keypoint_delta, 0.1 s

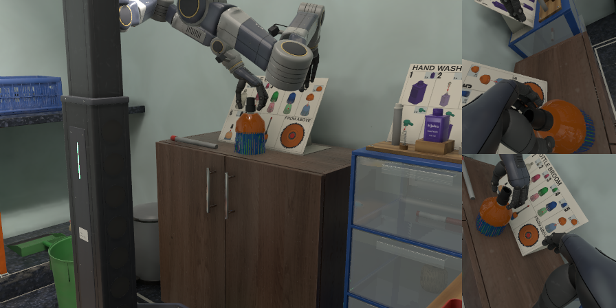R 213 98 1438, 0 100 0, 8 0 100, 96, tips 15 -22 118, 21 115 118, 4 116 120, -12 116 116, -28 110 98. L 67 174 1638, -3 100 5, -95 -4 30, 54, tips 15 -12 124, 21 -81 126, 4 -81 125, -13 -81 122, -27 -83 109. Base. Camera 344, 0 21 98, 100 0 0

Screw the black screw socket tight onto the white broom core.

R500500500t500500500m500500500r500500500l499503498 L501499500492501484507501512t500500500i500500500m500500500r500500500l500500500 B500500500
